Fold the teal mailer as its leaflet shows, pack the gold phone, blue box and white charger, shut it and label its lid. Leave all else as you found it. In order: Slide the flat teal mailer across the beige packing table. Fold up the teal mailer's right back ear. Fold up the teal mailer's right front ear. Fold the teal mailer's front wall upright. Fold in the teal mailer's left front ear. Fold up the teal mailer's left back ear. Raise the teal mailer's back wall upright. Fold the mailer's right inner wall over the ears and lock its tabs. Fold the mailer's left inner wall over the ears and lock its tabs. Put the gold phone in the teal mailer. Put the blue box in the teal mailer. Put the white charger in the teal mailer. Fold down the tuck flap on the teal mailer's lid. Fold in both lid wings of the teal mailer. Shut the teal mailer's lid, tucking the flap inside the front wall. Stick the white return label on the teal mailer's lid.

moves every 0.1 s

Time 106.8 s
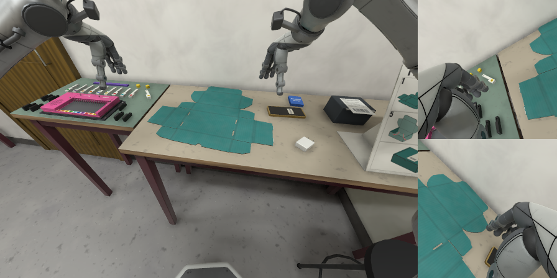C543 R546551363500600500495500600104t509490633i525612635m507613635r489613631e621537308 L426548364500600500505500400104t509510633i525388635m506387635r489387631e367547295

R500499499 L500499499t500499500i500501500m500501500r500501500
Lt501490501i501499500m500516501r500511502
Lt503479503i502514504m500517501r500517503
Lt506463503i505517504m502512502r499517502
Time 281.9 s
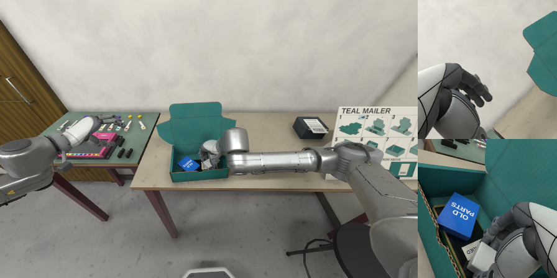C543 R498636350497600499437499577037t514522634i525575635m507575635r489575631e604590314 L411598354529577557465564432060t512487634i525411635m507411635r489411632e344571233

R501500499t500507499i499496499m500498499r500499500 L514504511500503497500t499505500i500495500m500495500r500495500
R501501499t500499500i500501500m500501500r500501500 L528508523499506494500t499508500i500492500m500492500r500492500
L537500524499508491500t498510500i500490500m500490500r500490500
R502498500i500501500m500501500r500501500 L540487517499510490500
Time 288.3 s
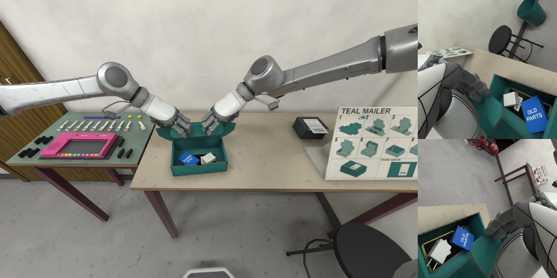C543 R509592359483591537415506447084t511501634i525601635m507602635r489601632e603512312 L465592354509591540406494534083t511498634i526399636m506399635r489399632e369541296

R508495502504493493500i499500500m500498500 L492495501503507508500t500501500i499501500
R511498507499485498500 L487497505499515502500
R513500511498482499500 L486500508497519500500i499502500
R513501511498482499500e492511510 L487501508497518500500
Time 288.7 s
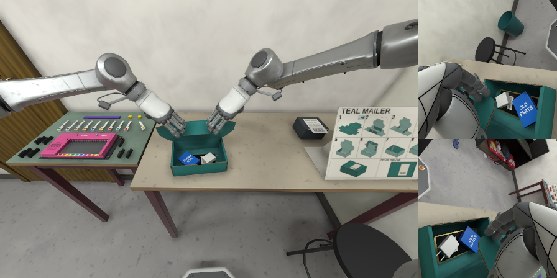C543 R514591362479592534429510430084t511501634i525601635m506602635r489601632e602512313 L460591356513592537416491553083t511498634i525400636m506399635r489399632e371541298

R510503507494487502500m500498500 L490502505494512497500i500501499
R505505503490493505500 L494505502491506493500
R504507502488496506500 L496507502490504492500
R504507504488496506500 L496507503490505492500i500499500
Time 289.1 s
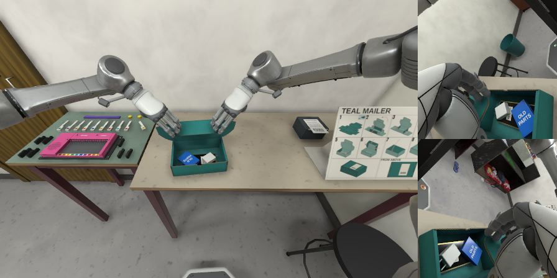C543 R516593364470594517437494422083t511501634i525600635m506601635r489601632e600519317 L457593357526594523422506563083t511498634i525400635m506398635r489399632e372548300

R505508505488495506500 L496508503490506492500
R504508504489495506500m501498500 L495508502491504492500
R500506499494504502500 L500506499494496497500m500502501
R496504494499514497500 L505503495498487503500
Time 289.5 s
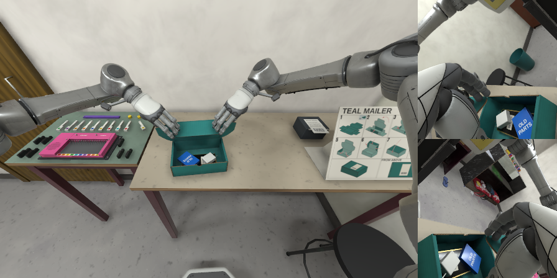C543 R516596364465594506437481425083t510501634i525600635m507601635r489601632e599527320 L457597357533594512423519561084t511499634i525400635m507398635r489399632e374554301

R495502491501517495500 L508501492500483505500
R495502491500517496500 L508501492500482505500m500502500
R494502493500518497500 L508502494499482503500
R494503493500518499500m499498500 L509503495499482501500
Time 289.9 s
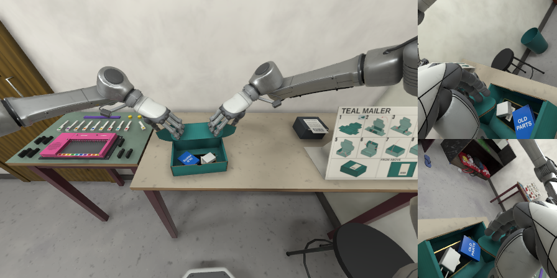C543 R514598362473595514419486443085t510499634i525600635m507600635r490603631e603522317 L460598356523595519409514538085t510501633i525400635m507400636r489398631e369551297

R493503491499518501500t501504500r499499500 L509503493500482499500
R491503490498518502500m499501500 L511503492500483497500t501496501m500499500
R487503489498516506500t501506500r498498500 L514503492499484493500t501494501
R485503490497513510500 L517503493498487489500r498501500
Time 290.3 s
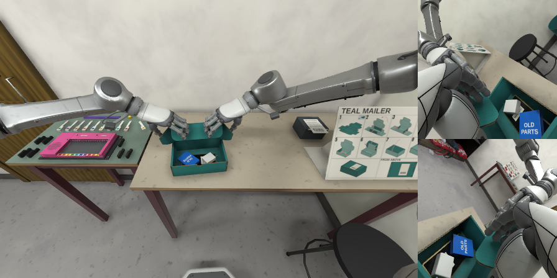C543 R509599358471594518409479465084t510500633i524600635m506600635r490601631e609523313 L465599353524594524403521515087t510502633i525400635m507400636r489399631e365550293

R483503492495507514500t501506501m500501500 L518503496498494486500t501493501
R485502496495501515500r498499501 L517502499499500484500t501492501
R490502498497499510500r498499501 L511502501499501489500
hold
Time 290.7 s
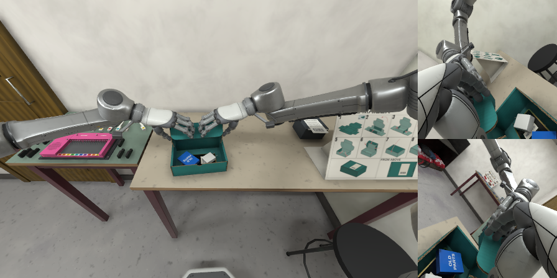C543 R504599356457589514413462469083t511502634i524600635m506601635r488601631e614535313 L471599353539589522408538511082t511498634i525400635m507399636r488399631e364560291

R498501499 Lr501500500
hold
Rr500499500
R500501500500499502500 Lm499500499
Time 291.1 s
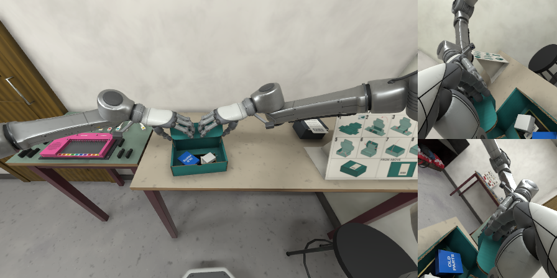C543 R504599356456589514413462469083t511502634i524600635m506601635r488601631e614535313 L471599353540589522408538511082t511497634i525400635m507399636r489399631e364560291

R503500503500496508500
R506499507500494514500 Lt500497500
R508499509500495518500t500502500r501500500e507536499 Lt500498500
R507498509500498520500 Lm500502501
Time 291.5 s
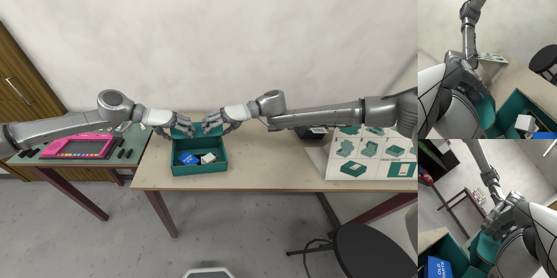C543 R505599359438578511425445465081t511503634i524600635m506601635r488601631e617546312 L471600353540589523408538512083t511498634i525400635m506398634r489399631e364561291

R505498508498504518500 Lm501502501
R503498507496510515500t500500501 Lm501503501
R501497506496514512500t500499500 Lt500498500
R500497504496516511500 Lm501504501
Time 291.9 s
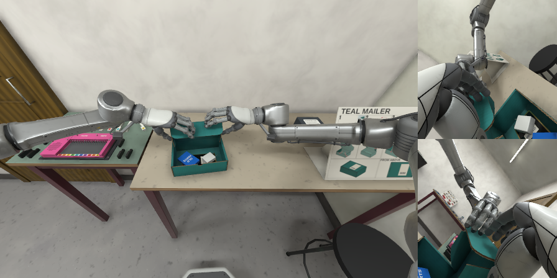C543 R506597362426565518433429480083t511502634i524600635m506601635r489601631e623560308 L471600353540589523408538512083t511498634i525400635m506398635r489399631e364561291

R500497504496517510500
R501497504497517508500
R500498503498518507500
R499499502499518506500
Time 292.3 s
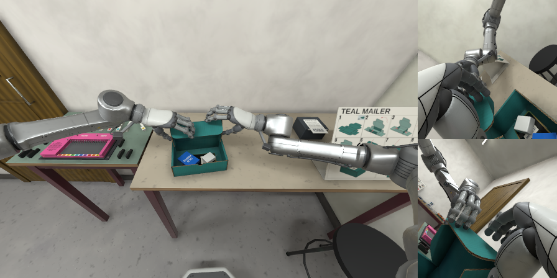C543 R506597365426559534438421501084t510500634i524600635m506601635r489601631e628577298 L471600353540589522408539512083t511498634i525400635m507399636r489399631e364561291

R500499501499518505500 Lt500498500
R500499502500519504500 Lm499504499
R499499502501520504500t500503501
R499498502501520504500
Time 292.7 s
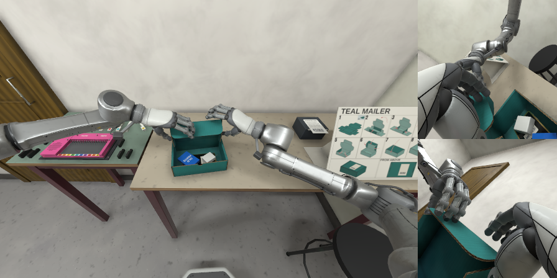C543 R506596366435556552445419518084t510501634i524600635m506601635r489601631e622607286 L471600353540589522408538512083t511499633i525400635m506399635r489399631e364561291

R499499503500520502500
R498500504498519500500
R496500505495515495500t500503500
R494501506492509490500 Lt500497501
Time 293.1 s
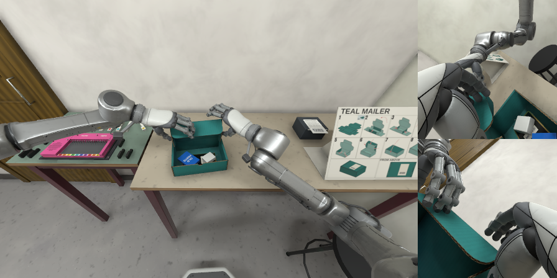C543 R507597369452562562447423536083t511501634i524600635m506601635r489601631e607626281 L471600353540589522408538512083t511499633i525400635m506400635r489399631e364561291

R493501505491502487500 Lm500503501
R493502503490496485500
R493503502490494485500
R494503502491493485500 Lm500502500
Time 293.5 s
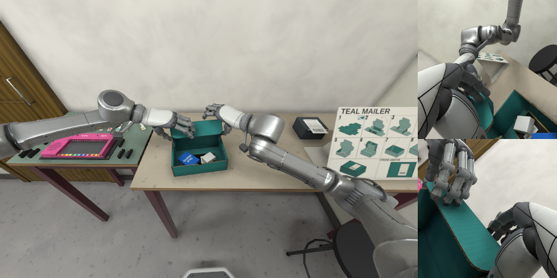C543 R504599370465579550430443543083t511502634i524600635m506601635r489601631e610610295 L471600353540589522408538512082t511498634i525400635m506400635r489399631e364561291

R494503501492492485500 L500500499500500500500
R495503499493491486500
R498503495493489494500 L500504499502503500500
R501503492492487503500 L500509499505507500500t500498500m500502500
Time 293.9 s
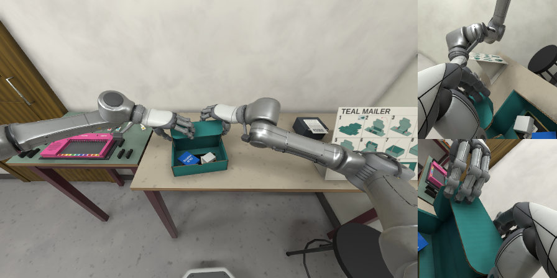C543 R503601368471589536417458536083t511501634i524600635m506601635r489601631e614592305 L471601352541588523409538515083t511498634i525400635m506399635r489399631e364562291

R503503491491486507500 L500511499506509500500
R503504491491486508500 L500511499506509501500t500499500
R503507488495487508500i501500500 L501514495504508503500
R503511484499487507500 L501517489503508504500m500502500
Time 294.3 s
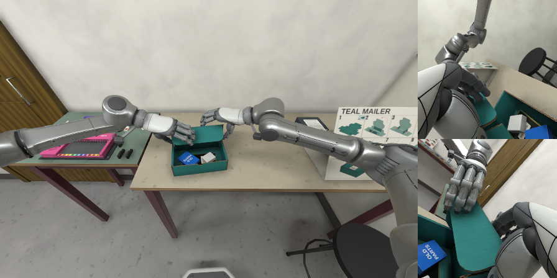C543 R503604364456587521415452523084t511501634i523601635m506601635r489601631e621583304 L471606350542587524411535529082t511498634i525400635m507400635r490397631e365566291

R503514482500487507500e509494494 L501518486502508505500
R503514483500486506500i502499501e505499496 L502517486501508506500m500499500r498502501
R503513487499487504500i503498501e499504500 L502516490501507505500t500499500r498503501
R501513490499487501500e493510503 L501516493501506505500r498504501
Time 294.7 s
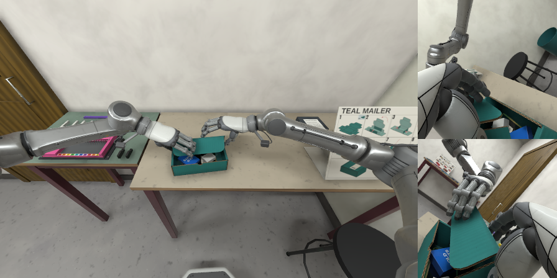C543 R504610358447584511416446508084t510501634i524602635m506601635r489601631e624581301 L471613345539590522413528540083t510499634i525400635m507400635r490396631e366567292

R500513490499487501500i503497500e489518503 L501516494501505504500m500499500r497504501
R500513490498487501500e488519503 L501516495502505504500r497505501
R503512492498486495500i503497500 L497515494504505508500
R504510494499487489500t501504500 L493511495505505511500r497506500
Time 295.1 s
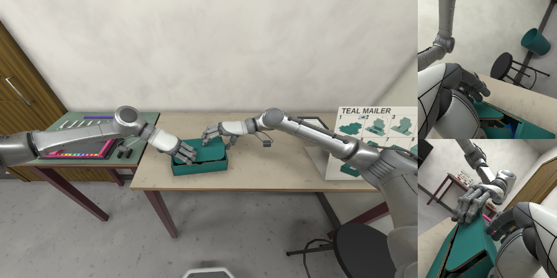C543 R505615355449586500414449493085t510501634i525603635m506601635r489601631e620586303 L470620342532592523414518548084t510500634i525400635m507399635r488395631e367567294

R503506495500490487500i502495501 L493506496504505510500t501497500
R501503496501494488500 L495502498504504508500r499508500
R500505496500495489500i502491501 L497503500504503507500r500508501
R500507496500495488500t500501500i503489502 L496504499504503507500t500501500
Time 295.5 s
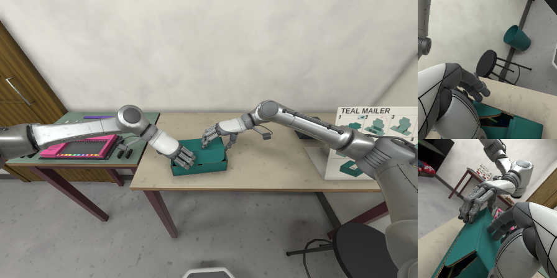C543 R506616354462592496409461486084t511504634i522608634m506601635r489601631e617581308 L468622342523594527416505554081t511497634i525400635m507399635r487397631e369562297

R499511496502493484500t500498500i504487502 L488497492502502505500r500508501
R498514495503491480500i504484503 L479488485500500502500
R497518493504491477500i505481503 L474484483t500501500r501505500
R497524493505491475500t500499500i507477504m501496501 L473485486r501497500
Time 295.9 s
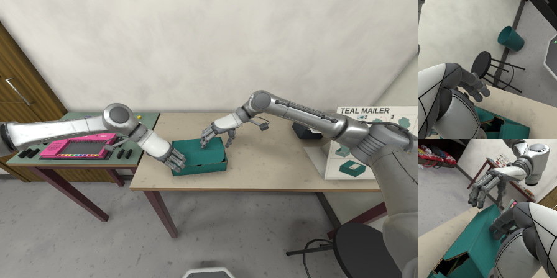C543 R507614355479598497405479476090t511502634i520612632m505604635r489601631e611574314 L460617336520594528416502554083t511498634i525400635m507399635r488405632e363557291

R497532493504492475500i508475504 L473487490r501495500
R498501501500500500500t500499500i509472504m503495501r500501500 L502503503r501495500
Ri510470504
Ri503478501m501499500
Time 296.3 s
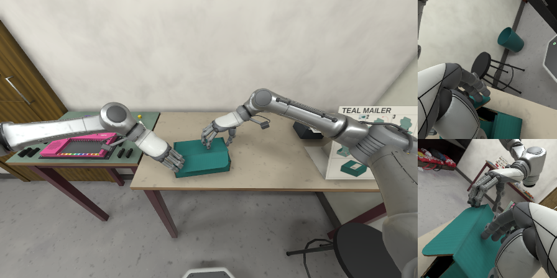C543 R507614355476597496406476476076t511501634i529587636m508600636r489601631e612574313 L459617336520594527416502554083t511498634i525400635m507399635r489398631e363557289

Ri500493500m499501499
Ri500499500 Lr499501500
Ri500504500m499501500
Ri500508500
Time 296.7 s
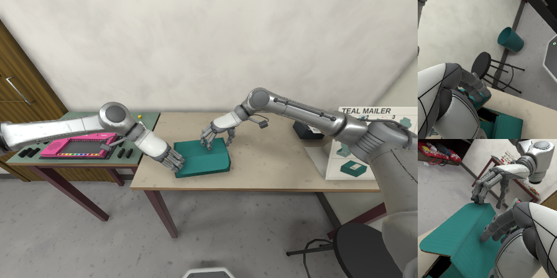C543 R507613355480598498405480475076t511501634i528585636m506601635r489601631e611573315 L459617336520594528416502555083t511499634i525400635m507399635r489399631e363556289

Ri499511500
Ri499511500
Ri498509499
Ri498506499 L501499499
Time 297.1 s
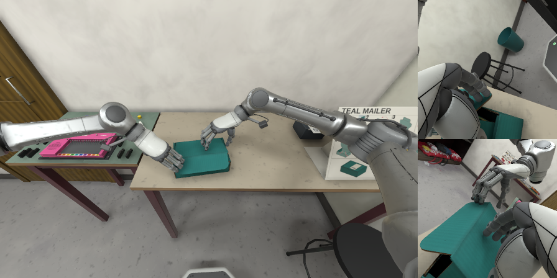C543 R507614355481598498405481475082t511501634i526599636m506601635r489601631e611572315 L459617336520594527416502555083t511499634i525400635m507399635r488399631e363556289

R503499498500503505500 L502490498499501499500
R506499498499507512500 L502479497498502498500
R508499497499508515500 L504482499494504496500m500501500
R508499496499509516500 L506494502489507493500
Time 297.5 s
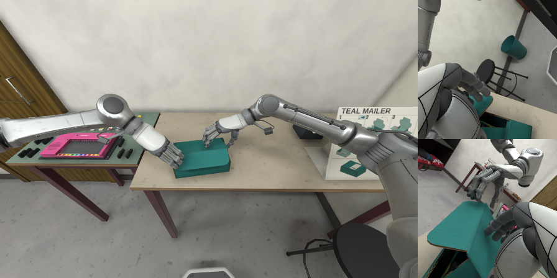C543 R508613355464593499408465484084t511501634i525601635m506601635r489602631e617577310 L461611335526594520419510558083t511499634i525400635m507399635r488399631e363555290

R507500497499509516500e518521476 L506502505487508491500
R507501498499509516500e516521476 L505504506487508492500
R504501497499506511500e509516484 L505504505487508492500
Re502507495 L505504504488508492500
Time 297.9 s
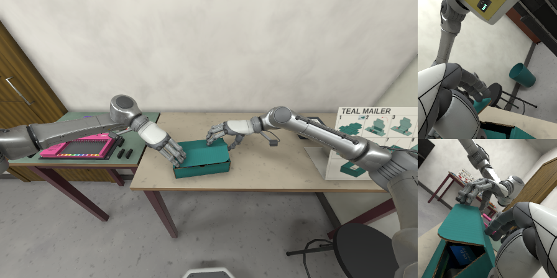C543 R510613354448585503415448494084t511501634i525601635m506601635r489602631e623585300 L463612337540592497430532563083t511499634i525400635m507400635r488399631e369565296

L505505505488508492500
L505505505488508493500
L504503503492506495500
R500499499
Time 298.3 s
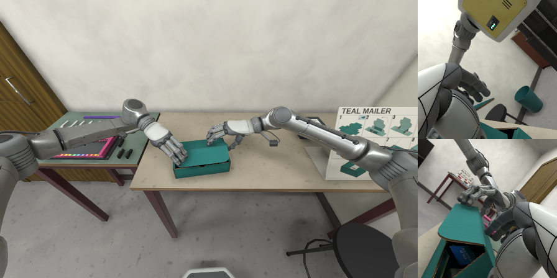C543 R510613354448585503415448494084t511501634i525601635m506601635r489602631e624585299 L465614338547586480440548564083t511499634i525400635m507400635r488399631e376572302

hold
hold
R499492518501499497500 L500498494504493502500
R498486536501499494500 L500496491508487504500
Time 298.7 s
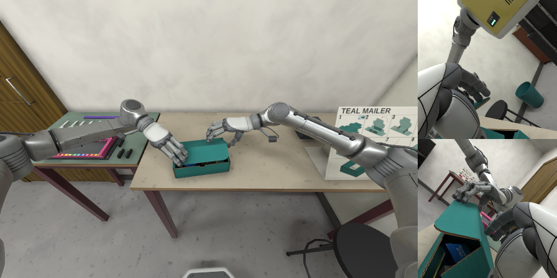C543 R510611360450587503414450493084t511501634i525601635m506601635r489602631e621584302 L465614337546588486435544562083t511499634i525400635m507400635r488399631e374572300

R491489534502499489500 L498494490510485505500
R486497524503498484500 L499494489510484504500
R484500519504498482500 L499494489511484504500
R485500519504498482500e468475528 L500494489511484504500
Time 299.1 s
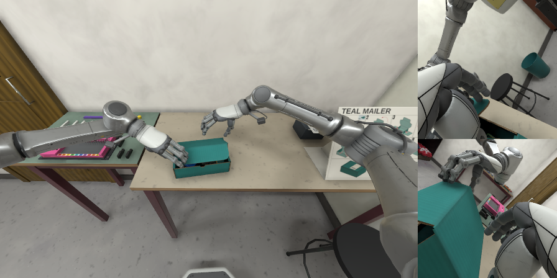C543 R505610371471595505405471489084t511501634i525601635m506601635r489602631e610576314 L465612334540591511419530551083t511499634i525400635m507400635r488399631e364565290

R486499519504498483500e467474526 L504497489510485504500
R486499520505498483500 L507501490508487503500
R484502521505498482500 L505501494
R480507519504498483500 L501500498501499500500
